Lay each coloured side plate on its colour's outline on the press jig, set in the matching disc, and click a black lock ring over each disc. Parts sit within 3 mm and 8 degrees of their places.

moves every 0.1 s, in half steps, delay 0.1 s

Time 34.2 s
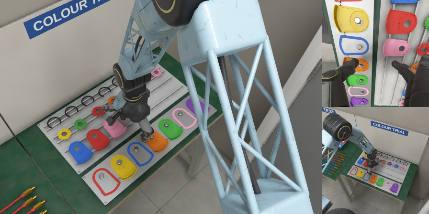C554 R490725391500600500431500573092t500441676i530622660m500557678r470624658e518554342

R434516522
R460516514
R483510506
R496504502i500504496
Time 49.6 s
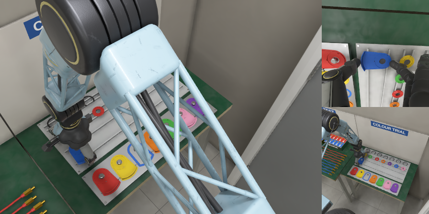C554 R449732370499600501432498573078t500448676i530621661m500549677r470624657e487561329

Rt500501501i500498502r500493506
Rt500506500i500496503m500491500r500493506
R500496498i500497503m500492500r500493505
R500488498m500493500r500493505
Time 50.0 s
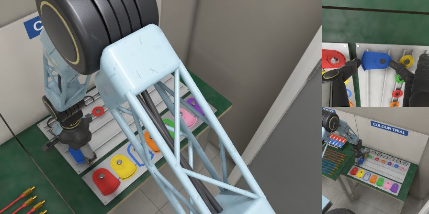C554 R449732370499600502432498573077t500448676i530618663m500549678r470619662e487561329

R504476500t500504500i500498501r500494504
R510462501i500499500r500495503
R530462501i500502498m500494499r500498502
R556476499
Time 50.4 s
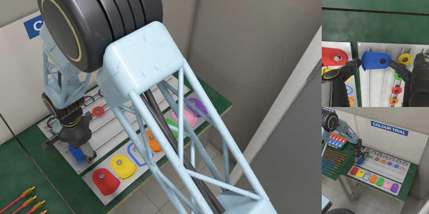C554 R449728370499600502432498573077t500448676i530612668m500549678r470611667e489558327

R582490500i500506495r500501500
R602498502r500502498
R610498500498500500500i500507495r500504497
R614500501r500503498
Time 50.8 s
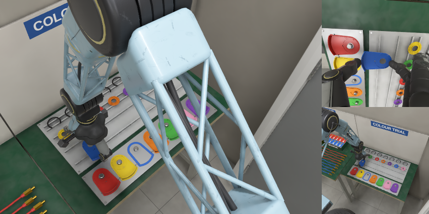C554 R464725370499600502432498573077t500448676i530611668m500549678r470612668e498552329

R612502501498500498500r500499500
R610502500r500500499
R599506499498500498500r500501499
R582512500498500498500r500501500
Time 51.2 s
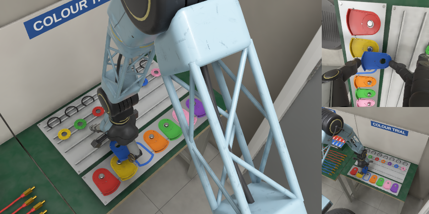C554 R487725370499600501431499573077t500448676i530617663m500549678r470612666e511548334

R556516501
R528514501
Rr500503497
R502502500
